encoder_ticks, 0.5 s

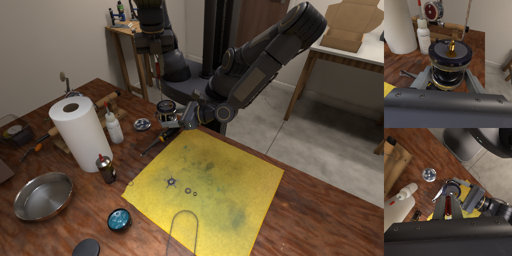R joints -54 34 -13 74 -7 86 -4, 401 64 248, 0 1 -100, -73 68 1, 11. L joints 42 34 27 125 65 41 27, 412 99 73, 30 -89 -34, -95 -32 0, 69. Torso joints 529. Base. Camera 863 514 594, -60 -41 -69, -56 83 0
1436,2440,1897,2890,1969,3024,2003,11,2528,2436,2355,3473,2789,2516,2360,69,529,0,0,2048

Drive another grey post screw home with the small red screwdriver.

1543,2439,2067,2882,1880,3039,1282,0,2529,2436,2355,3473,2790,2517,2359,59,529,0,0,2048
